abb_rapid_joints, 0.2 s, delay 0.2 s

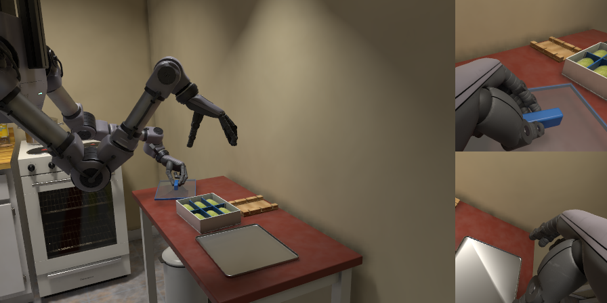R joints 30 -15 114 164 107 173, 549 -84 337, 0 -1 -100, 100 1 0, 96, tips 15 -12 123, 26 105 124, 5 106 125, -16 106 122, -40 102 103. L joints 10 42 63 96 -63 -30, 468 449 56, -4 -64 -77, -99 11 -3, 10, tips 15 -32 124, 21 -57 125, 5 -57 125, -11 -40 62, -27 -38 57. Torso joints 676. Base. Camera 411 -1102 553, 17 96 -23, 98 -18 -2
T_ROB_R: MoveAbsJ [30.3,-15.2,114.5,163.9,106.6,172.5], vmax, fine, tool0;
T_ROB_R: g_MoveTo 96.0;
T_ROB_R: Set_thumb [15.0,-12.0,123.1];
T_ROB_R: Set_index [25.9,105.4,124.4];
T_ROB_R: Set_middle [5.0,106.3,125.3];
T_ROB_R: Set_ring [-16.1,106.2,121.7];
T_ROB_R: Set_little [-39.7,102.0,103.2];
T_ROB_L: MoveAbsJ [10.2,41.7,62.7,96.0,-62.8,-30.1], vmax, fine, tool0;
T_ROB_L: g_MoveTo 9.9;
T_ROB_L: Set_thumb [14.8,-32.4,123.9];
T_ROB_L: Set_index [21.4,-57.4,125.2];
T_ROB_L: Set_middle [5.0,-57.2,125.0];
T_ROB_L: Set_ring [-11.4,-40.5,61.7];
T_ROB_L: Set_little [-27.1,-37.7,56.6];
Set_torso [675.8];
Set_base [0.0,0.0,0.0];

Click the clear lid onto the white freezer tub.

T_ROB_R: MoveAbsJ [30.3,-15.2,114.4,163.9,106.6,172.5], vmax, fine, tool0;
T_ROB_L: MoveAbsJ [0.7,42.5,89.9,83.6,-52.5,-1.6], vmax, fine, tool0;
T_ROB_L: g_MoveTo 0.0;
T_ROB_L: Set_thumb [20.3,-70.8,104.5];
T_ROB_L: Set_index [19.3,-36.3,115.7];
T_ROB_L: Set_middle [5.0,-40.1,115.5];
T_ROB_L: Set_ring [-11.5,-41.0,57.4];
T_ROB_L: Set_little [-27.1,-37.7,54.0];
Set_base [0.0,-0.2,0.0];
